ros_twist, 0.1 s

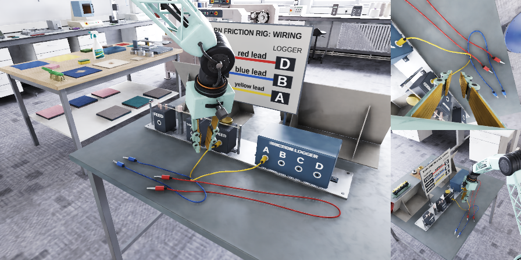R 759 -286 123, 19 24 -95, -79 61 -1, 28. Camera 149 -687 582, 71 51 -48, 57 -82 -2

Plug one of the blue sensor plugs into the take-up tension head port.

twist: {linear: {x: -0.054, y: 0.171, z: -0.006}, angular: {x: 0.00, y: 0.01, z: 0.77}}
gripper: {position: 0.028}
